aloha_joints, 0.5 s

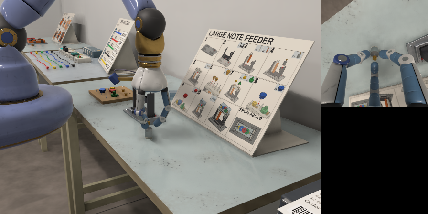R joints -3 41 -56 118 47 48 -112, 360 -263 47, -2 0 -100, 85 52 -1, 23, tips 0 -19 147, 17 10 147, -17 10 146. Torso joints 499. Base. Camera 10 -937 340, 47 82 -32, 87 -49 1
[-0.059, 0.720, -0.975, 2.052, 0.813, 0.835, -1.956, 0.16, 0.000, -0.019, 0.147, 0.017, 0.010, 0.147, -0.017, 0.010, 0.146, 0.499, 0.000, 0.000, 0.000]

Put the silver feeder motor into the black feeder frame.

[-0.059, 0.720, -0.975, 2.051, 0.813, 0.835, -1.955, 0.04, 0.000, -0.009, 0.147, 0.008, 0.005, 0.147, -0.009, 0.005, 0.146, 0.499, 0.000, 0.000, 0.000]
